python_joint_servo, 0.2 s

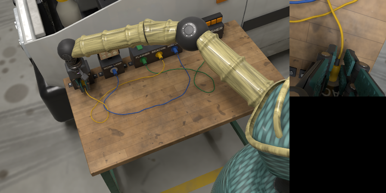R joints 106 -1 60 57 121 75 -114, 902 155 60, 0 -1 -100, 28 96 -1, 15. Torso joints 582. Base. Camera 13 358 1148, 50 -28 -82, -60 -80 -9
arm.servo_j([1.849, -0.021, 1.046, 0.989, 2.105, 1.318, -1.992])
arm.gripper.move(0.015)
torso.move(0.582)
base.move(0.000, 0.000, 0.000)

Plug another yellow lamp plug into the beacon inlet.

arm.servo_j([1.841, -0.027, 1.045, 0.962, 2.096, 1.315, -2.014])
arm.gripper.move(0.000)
